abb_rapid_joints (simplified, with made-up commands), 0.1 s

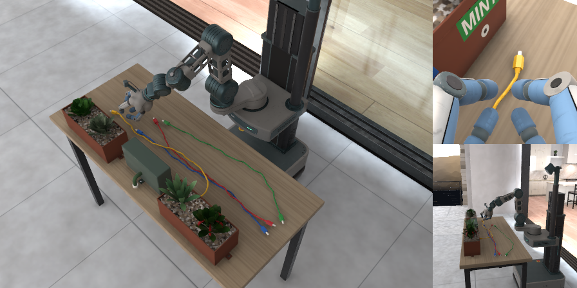R joints 16 -12 -3 126 38 24 165, 579 -259 71, 35 -58 -73, -87 8 -48, 28, tips 0 -24 158, 24 0 157, 0 24 158, -24 0 158. Torso joints 363. Camera 1175 915 1415, -43 -45 -78, -72 70 -1
MoveAbsJ [15.8,-12.5,-2.6,125.6,38.0,23.8,164.5], v10, fine, tool0;
g_MoveTo 28.4;
Set_thumb [0.0,-23.7,157.7];
Set_index [23.6,0.0,157.4];
Set_middle [0.0,23.7,157.5];
Set_ring [-24.1,0.0,157.8];
Set_torso [362.9];

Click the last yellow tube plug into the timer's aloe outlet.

MoveAbsJ [19.1,-11.0,-0.5,124.9,35.2,21.2,163.8], v300, fine, tool0;
g_MoveTo 28.8;
Set_thumb [0.0,-24.2,157.7];
Set_index [24.3,0.0,157.5];
Set_middle [0.0,24.1,157.0];
Set_ring [-24.2,0.0,157.7];
